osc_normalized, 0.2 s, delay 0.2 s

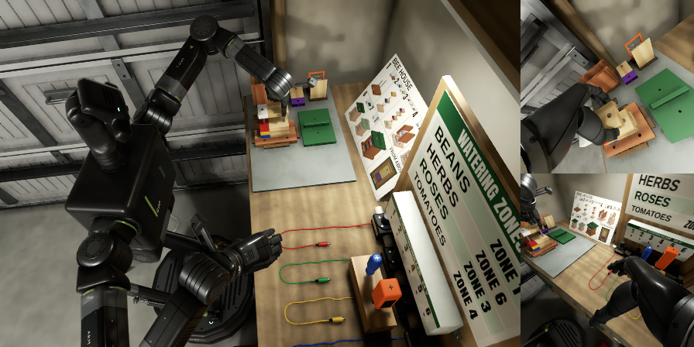R 367 -165 257, -19 46 -87, 92 39 0, 96, tips 15 -12 123, 21 106 124, 4 106 125, -13 107 122, -28 104 102. L 423 404 156, -1 -1 -100, 16 -99 0, 50, tips 15 -14 124, 25 -79 125, 7 -79 125, -10 -42 56, -22 -42 51. Base. Camera 486 -492 1015, -12 57 -81, 99 7 -9

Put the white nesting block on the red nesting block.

[0.000, 0.000, 0.000, 0.000, 0.000, 0.000, -1.00, 0.000, 0.000, 0.000, 0.000, 0.000, 0.000, 0.000, 0.000, 0.000, 0.000, 0.000, 0.000, 0.000, 0.000, 0.000, 0.000, 0.000, 0.000, 0.000, 0.000, 0.000, 0.27, 0.000, 0.000, 0.000, 0.000, 0.000, 0.000, 0.000, 0.000, 0.000, 0.000, 0.000, 0.000, 0.000, 0.000, 0.000, 0.000, 0.000, 0.000]
